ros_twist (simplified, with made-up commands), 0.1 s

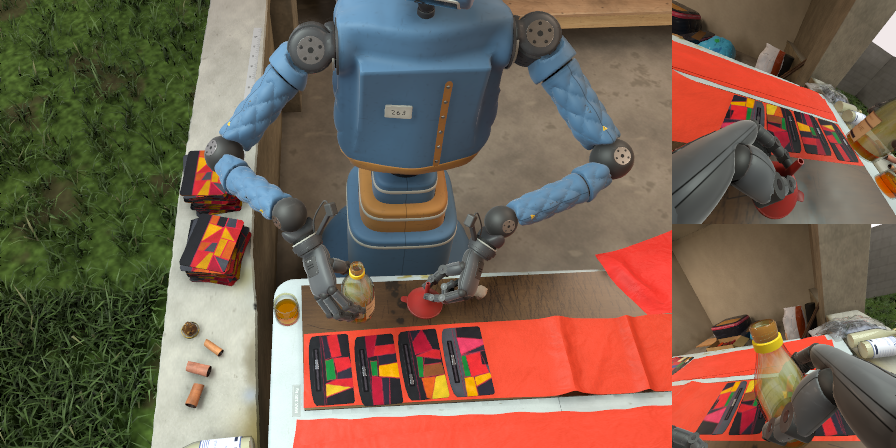R 591 -165 155, 13 75 -65, 98 -17 0, 60, tips 17 8 125, 27 83 124, 6 86 124, -16 83 121. L 533 -1 61, 0 -85 -53, -96 -15 24, 1, tips 17 -34 123, 24 -58 125, 6 -44 67, -13 -41 59. Camera 1230 -204 1283, -59 0 -81, 2 100 -2

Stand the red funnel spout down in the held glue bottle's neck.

right_twist: {linear: {x: 0.000, y: 0.000, z: 0.000}, angular: {x: 0.00, y: 0.00, z: 0.00}}
right_gripper: {position: 0.045}
right_thumb: {thumb_x: 0.000, thumb_y: 0.000, thumb_z: 0.000}
right_index: {index_x: 0.000, index_y: 0.009, index_z: 0.003}
right_middle: {middle_x: 0.000, middle_y: 0.000, middle_z: 0.000}
right_ring: {ring_x: 0.000, ring_y: 0.000, ring_z: 0.000}
left_twist: {linear: {x: 0.001, y: -0.001, z: 0.038}, angular: {x: 0.05, y: -0.08, z: 0.00}}
left_gripper: {position: 0.000}
left_thumb: {thumb_x: 0.000, thumb_y: 0.000, thumb_z: 0.000}
left_index: {index_x: 0.000, index_y: 0.000, index_z: 0.000}
left_middle: {middle_x: 0.000, middle_y: 0.000, middle_z: 0.000}
left_ring: {ring_x: 0.000, ring_y: 0.000, ring_z: 0.000}
